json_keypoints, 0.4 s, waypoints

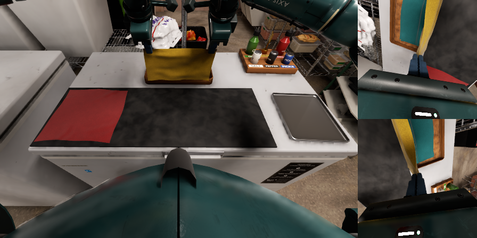R 605 -111 1027, 36 -1 -93, 93 0 36, 2. L 605 99 1028, 36 -1 -93, -93 0 -36, 2. Base. Head 0 52. Camera 104 0 1287, 61 0 -79, 0 -100 0
{"right": {"points": [561.1, -109.9, 1139.2, 594.5, -110.8, 1023.4, 614.9, -110.9, 1031.4]}, "left": {"points": [562.4, 99.4, 1140.0, 594.9, 98.5, 1024.0, 615.4, 98.6, 1031.8]}, "base": [0.0, 0.0, 0.000], "head": [-0.002, 0.909]}

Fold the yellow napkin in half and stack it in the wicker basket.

{"right": {"points": [587.4, -109.9, 1129.3, 641.2, -110.7, 1021.5, 658.3, -110.8, 1031.9]}, "left": {"points": [588.8, 100.8, 1130.6, 641.8, 100.0, 1022.4, 659.0, 100.1, 1032.7]}, "base": [0.1, 0.0, 0.000], "head": [-0.001, 0.909]}
